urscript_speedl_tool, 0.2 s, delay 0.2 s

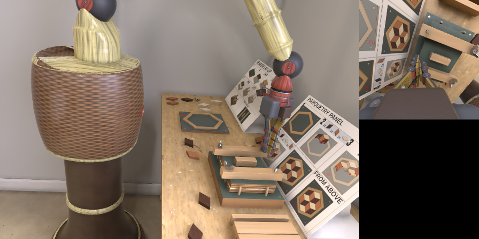R 331 430 741, 1 100 0, -90 1 -44, 0. Base. Camera 556, 4 43 90, 100 -10 0

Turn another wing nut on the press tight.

speedl(in_tool([-0.129, -0.051, -0.004, 0.00, 0.00, 0.00]), a=5)
rq_move(255)
set_base([0.000, 0.000, 0.00])
